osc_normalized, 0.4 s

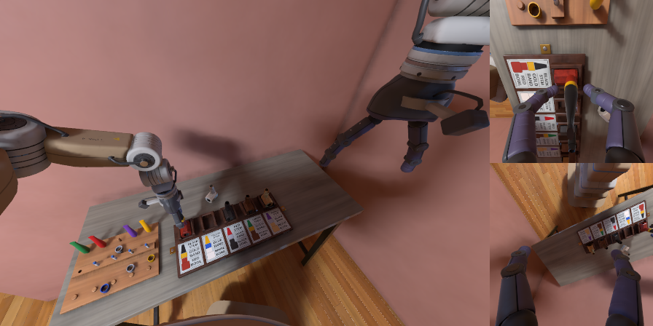R 345 -193 448, 0 0 -100, 0 100 0, 126, tips 0 -74 146, 0 74 147. L 378 275 103, 0 0 -100, 87 49 0, 38, tips 0 28 146, 0 -27 146. Base. Head 6 43. Camera 99 9 654, 73 7 -68, 10 -99 0

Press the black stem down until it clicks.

[-0.002, -0.001, 0.001, 0.000, 0.000, 0.000, -1.00, 0.000, 0.000, 0.000, 0.000, 0.000, 0.000, -0.003, 0.000, -0.172, 0.002, -0.008, -0.013, 0.38, 0.000, 0.000, 0.000, 0.000, 0.000, 0.000, 0.000, 0.000, 0.000, 0.000, 0.000]
